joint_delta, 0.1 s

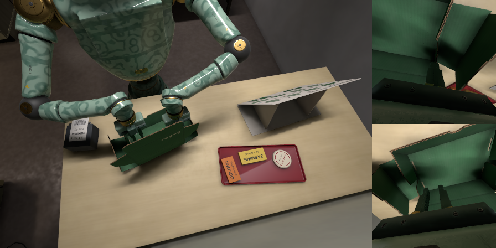R joints 57 32 -75 114 79 -111 106, 426 -107 111, 26 2 -96, -9 100 0, 24. L joints 80 24 -105 103 80 -87 118, 450 78 87, 26 2 -97, -8 100 0, 0. Torso joints 369. Base. Camera 724 -5 853, -35 15 -92, 35 94 2

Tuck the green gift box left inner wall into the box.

R447587506570370575462500 L497499499495498503496501
